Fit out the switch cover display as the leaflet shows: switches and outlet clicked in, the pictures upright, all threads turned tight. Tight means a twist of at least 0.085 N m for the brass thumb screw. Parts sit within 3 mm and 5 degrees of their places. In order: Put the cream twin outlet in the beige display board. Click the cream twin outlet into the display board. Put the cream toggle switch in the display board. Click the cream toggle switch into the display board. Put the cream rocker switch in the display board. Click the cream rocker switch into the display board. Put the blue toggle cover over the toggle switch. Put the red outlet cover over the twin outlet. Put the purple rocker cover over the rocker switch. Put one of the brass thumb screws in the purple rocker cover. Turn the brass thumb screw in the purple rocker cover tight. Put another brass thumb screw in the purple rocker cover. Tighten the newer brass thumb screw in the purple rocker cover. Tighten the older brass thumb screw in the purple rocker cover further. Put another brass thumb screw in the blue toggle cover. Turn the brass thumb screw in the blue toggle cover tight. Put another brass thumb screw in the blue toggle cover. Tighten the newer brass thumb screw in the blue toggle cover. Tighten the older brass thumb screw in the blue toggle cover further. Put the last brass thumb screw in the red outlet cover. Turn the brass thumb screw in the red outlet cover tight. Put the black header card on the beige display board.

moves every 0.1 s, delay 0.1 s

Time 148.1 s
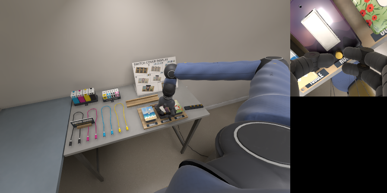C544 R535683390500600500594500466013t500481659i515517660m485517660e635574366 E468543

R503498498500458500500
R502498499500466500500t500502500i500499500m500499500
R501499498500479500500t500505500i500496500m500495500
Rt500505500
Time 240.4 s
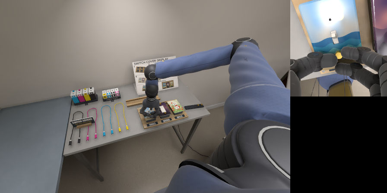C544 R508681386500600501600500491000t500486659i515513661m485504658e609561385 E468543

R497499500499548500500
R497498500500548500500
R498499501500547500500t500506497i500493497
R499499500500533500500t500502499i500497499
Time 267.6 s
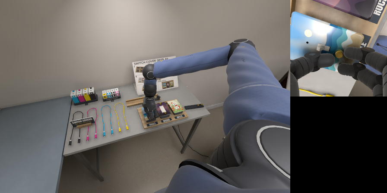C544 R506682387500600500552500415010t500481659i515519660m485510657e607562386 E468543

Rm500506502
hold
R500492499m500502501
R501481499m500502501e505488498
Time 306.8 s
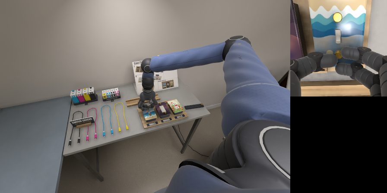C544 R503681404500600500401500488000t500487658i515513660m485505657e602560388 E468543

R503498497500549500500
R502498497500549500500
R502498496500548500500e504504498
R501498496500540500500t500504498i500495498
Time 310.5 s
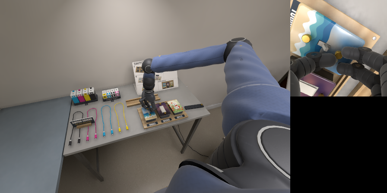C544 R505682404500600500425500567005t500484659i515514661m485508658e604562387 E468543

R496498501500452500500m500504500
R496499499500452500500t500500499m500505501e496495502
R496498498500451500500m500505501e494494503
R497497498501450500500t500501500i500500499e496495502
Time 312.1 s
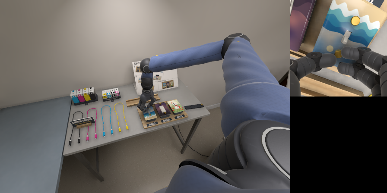C544 R502681404501600500419500442004t500485659i515513660m485509659e601557389 E468543

R503499499500549500500t500505497i500495497m500499499
R503499498500550500500t500506497m500498499
R503498497500550500500t500507497i500494497m500498499e505498498
R502498496500549500500t500508496i500493497m500498499
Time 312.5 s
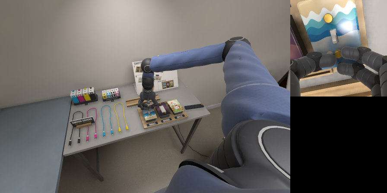C544 R503681405501600500400501510003t500485659i515513660m485508658e603561388 E468543

R502498496500549500500t500507496
R501499496500548501500t500508496m500498500
R500499496500537500500t500504498i500496498m500499500e504504498
R499499497500520500500t500499500i500499500m500501500e500499500
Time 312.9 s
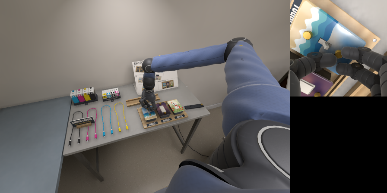C544 R505681404500600500430500572001t500485659i515513661m485506657e604561387 E468543

R498499498500496500500t500498500i500501500m500503500
R497499499501472500500t500497500i500503500m500504500
R497498500501457500500t500496500i500505500m500505501
R496498500500453500500i500503500e496497502
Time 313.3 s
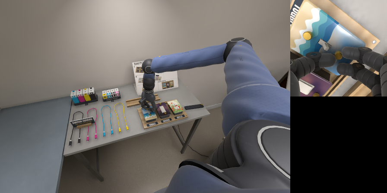C544 R504682404500600500419500558006t500483659i515515661m485508657e604561387 E468543

R496499500500453500500t500497500m500503500e496496502
R497499499500452500500t500499500m500504501e496495502
R497498499501451500500
R497498498501450499500t500501499m500504501
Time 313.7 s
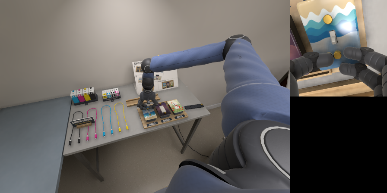C544 R503681404500600500400500490012t500480659i515517661m485513658e602559388 E468543

R496498497500450499500i500500499m500503501e494496503
R497498497500462500500t500501500
R498498498500482500500
Rm500501501
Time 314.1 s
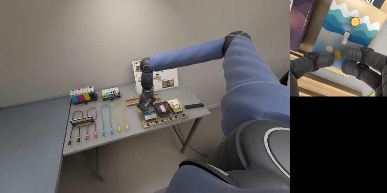C544 R502680404500600500425500434013t500481658i515517660m485516659e601555389 E468543

hold
hold
R500499499t500505500i500495500m500495500
R501499499500503500500
R502498500500520500500t500505500m500495500
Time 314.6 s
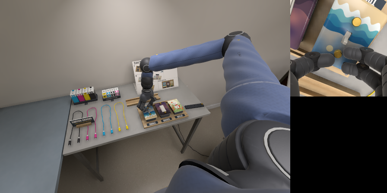C544 R502680404501600500425500434009t500483659i515515660m485515660e600555389 E468543

R503498500500539500500t500499500i500495500m500495500
R503499499500548500500i500500499m500495500e505505498
R503499499500549500500t500501499i500499500m500500499
R503498499500549500500t500505498i500498499m500499499
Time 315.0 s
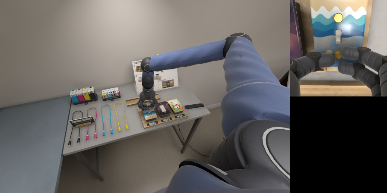C544 R503680404500600500401500485005t500483659i515513660m485509660e602557388 E468543

R504499498500549500500t500507496i500496498m500498498
R503499497500548500500t500508496i500494497m500496498e504504498
R502499497500548500500
R501499497500543500500i500492497m500497499
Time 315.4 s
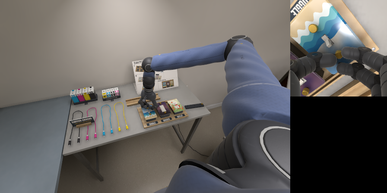C544 R505680404500600500416500554002t500485659i515514660m485507658e604559387 E468543

R500499497500525500500t500508496
R500499498500508500500
hold
hold
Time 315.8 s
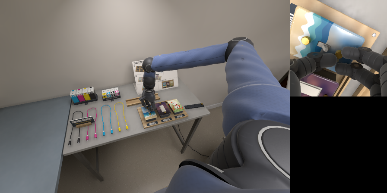C544 R505680404500600500437500578001t500486659i515514661m485505657e605561387 E468543

R499499499500501500500t500505497i500494497
R498499499501499500500t500501499i500498499e498497501
R498499499501482500500t500499500i500501500m500501500
R497499500500463500500t500498500i500503500m500503500
R496499500500453499500t500496500i500504500m500504500
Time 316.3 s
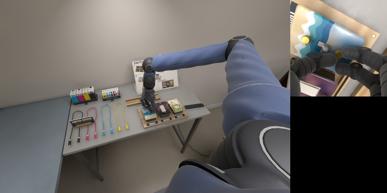C544 R505680404500600501430500571001t500485659i515514660m485505657e605559387 E468543

R496499500500451499500t500495500i500505500m500506500e494494503
R496498500500451500500i500502500m500509502
R496498499501451500500
R497498498501452500500t500504500i500498500m500501503
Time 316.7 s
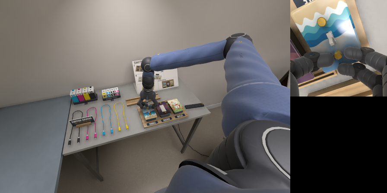C544 R503679404500600500400500508012t500480659i515518661m485511658e603557388 E468543

R498498498500466500500t500507500i500494500m500497502e498497501
R499498499500486500500m500496501
Rt500501500i500494500m500495500
Rt500499499i500498499m500495499
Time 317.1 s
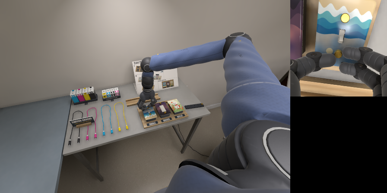C544 R502680404500600500409500460006t500485659i515514661m485512660e602556388 E468543

Rt500504497i500496498m500497498
Rt500511493i500492495m500494495
Rt500512493i500492495m500494495
Rt500511494m500496497
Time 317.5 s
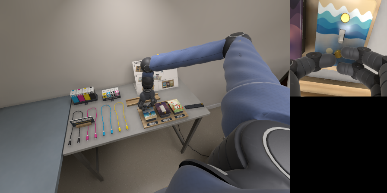C544 R503680404500600500408500460003t500484659i515513660m485507659e602556388 E468543

R500499498500514500500t500511493i500490495m500497499
R501499498500534500500t500513492i500488494m500498499
R502499498500546500500t500514491i500487493m500496499e503504499
R502499497500549500500t500515490i500486492m500497498
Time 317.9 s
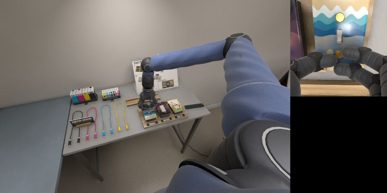C544 R503680405500600500402500482000t500486659i515514660m485502655e602558388 E468543

R502499497500549500500t500517490i500484492m500495498
R501499496500549500500
R501499496500549500500e504505498
R500499496500538500500e502502499
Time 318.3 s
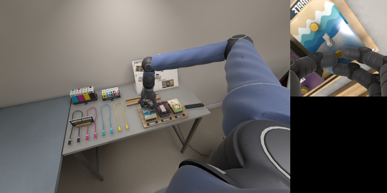C544 R505679404501600500414501552000t500487659i515514661m485500655e604559387 E468543

R499499497500519500500
hold
Ri500482490
R498499499501501500500
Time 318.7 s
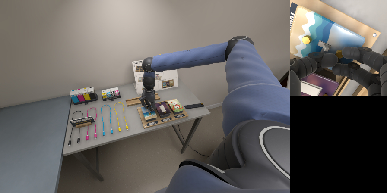C544 R505680404501600500437500577000t500487659i515515661m485500655e605560387 E468543

hold
R498499499500501500500
Rt500508495i500491496m500498499
R498499499500502500500t500499500i500499500m500499500
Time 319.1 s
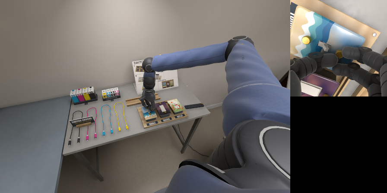C544 R505680404501600500437500578000t500487659i515515661m485500655e605560387 E468543

R497499499500492500500t500498500i500501500m500502500
R496499500500472500500t500497500i500503500m500503500
R496499500500458500500t500496500i500505500m500505500e498498501
R496499500501453500500t500495500i500506500m500512502e496494502
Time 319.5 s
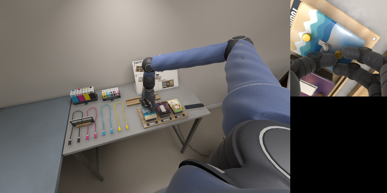C544 R505680404501600500424500565001t500485659i515515661m485501655e604560387 E468543

R497499500501452500500i500502499m500512503
R497498499500451500500i500499499m500511503
R497498498500451500500t500501500m500507503
R497498498501457500500t500508499i500495499m500498502e496496503
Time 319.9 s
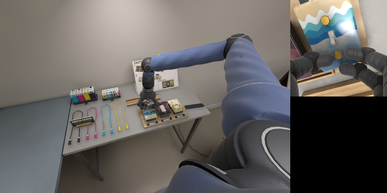C544 R503680404500600500400500499013t500480659i515519660m485513658e603558388 E468543

R498498498501476500500t500507500i500495500m500497502
R499498499500492500500t500506500i500495500m500496501
Rt500499499i500495500m500495500
R499499498i500499500m500495500
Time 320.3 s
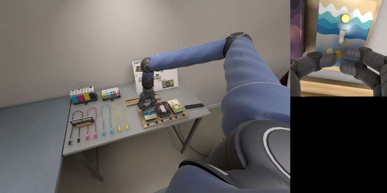C544 R503680404500600500409500459005t500485659i515514660m485512660e602556388 E468543

Rt500501498i500499499m500499499
Rt500508496i500495497m500496497
Rt500514492i500490494m500492494
R500499499500507500500t500517490i500488493m500490493
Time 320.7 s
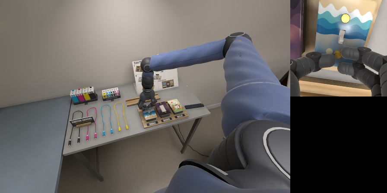C544 R503680404500600500409500459004t500484658i515513660m485509659e602556388 E468543

R500499499500525500500i500487493m500492495
R501499498500541500500t500517490i500485492m500495498
R502499497500548500500i500484492
R502499497500549500500t500516490
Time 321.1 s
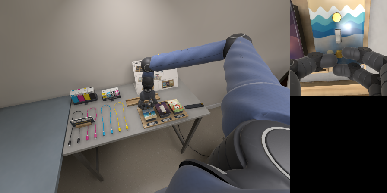C544 R503680405500600500400500491000t500486659i515514660m485500654e602558388 E468543

R501499496500549500500
R501499496500550500500e502500499
R500499495500546500500e502499499
R498499494500529500500e502502499
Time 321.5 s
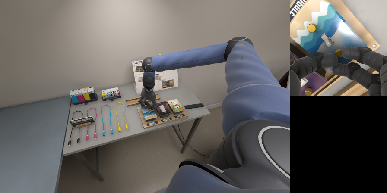C544 R505680404501600500419500559000t500488659i515514661m485500655e604560387 E468543

R497499495500511500500e500502500
hold
hold
Rt500510493i500488494m500498499
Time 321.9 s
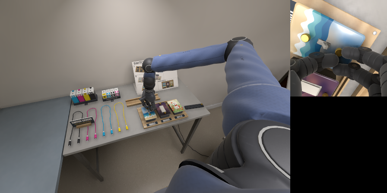C544 R505681404501600500437500578000t500488658i515514660m485501655e604561386 E468543

Rt500504498i500495498m500499500
Rt500499500i500501500m500501500
R496498495t500498500i500502500m500502500
Rt500496500i500503500m500504500
Rt500495500i500504500m500505500
Rt500494500i500505500m500512503
Ri500502500m500512504
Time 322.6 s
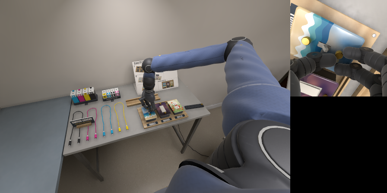C544 R505681403501600500437500578004t500484659i515517660m485504655e604561387 E468543

Rt500496500i500499500m500510504
R500499499t500497500
R500497499t500499500
R499488498t500501500m500502501
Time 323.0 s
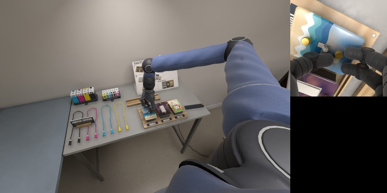C544 R505681404501600500437500578015t500479659i515518660m485516659e604561387 E468543

R499478498500499500500e503487499
R500476497501492500500e504481499
R500480497501483500500m500501500
R500489496501473500500e502484499
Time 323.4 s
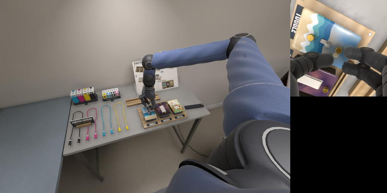C544 R505675403500600500435500576015t500480659i515518660m485517660e605556386 E468543

R501496495501465500500e501486499
R501498494502458499500e502494499
R501499493503454499500e504498498
R501498493503453499500e506498497
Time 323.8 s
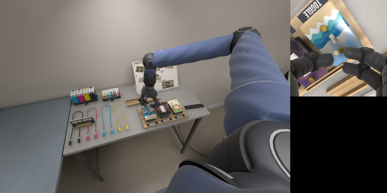C544 R505672402500600502406499533015t500480659i515518660m485518660e606551386 E468543

R502498493502453498500e504499498
R502498493502453498500e503498498
R500498493502453498500
R501499493502453498500
